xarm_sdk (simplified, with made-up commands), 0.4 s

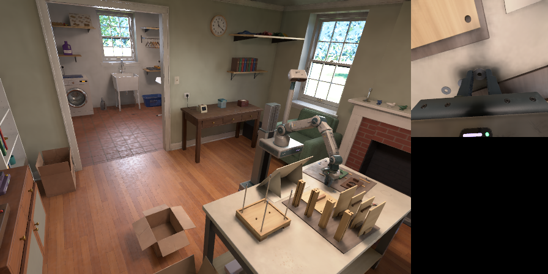R 663 -103 45, 0 -1 -100, -98 18 0, 24. Base. Camera 1416 -1686 1062, -79 46 -42, 48 88 5
arm.set_servo_cartesian([663.0, -102.9, 45.0, -179.8, -0.6, -100.5])
arm.set_gripper_position(188)
base.move(0.0, 0.0, 0.0)

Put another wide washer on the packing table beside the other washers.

arm.set_servo_cartesian([662.3, -102.2, 34.9, -179.6, -0.5, -100.5])
arm.set_gripper_position(142)
